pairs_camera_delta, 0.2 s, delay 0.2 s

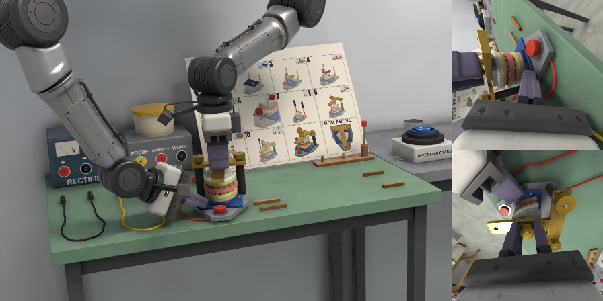R -15 20 1392, 6 96 26, -9 -26 96, 24. L -56 100 1387, 79 30 53, -35 93 0, 0. Base. Camera 1337, -6 -96 -26

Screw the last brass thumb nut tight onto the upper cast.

R: position x=+0 y=+0 z=+0 rotation rx=+0.7 ry=+11.5 rz=+3.1 grip=-9 | L: position x=+0 y=+4 z=+1 rotation rx=-0.4 ry=-0.1 rz=+0.6 | base forward=+0 left=+0 turn_left=+0.0
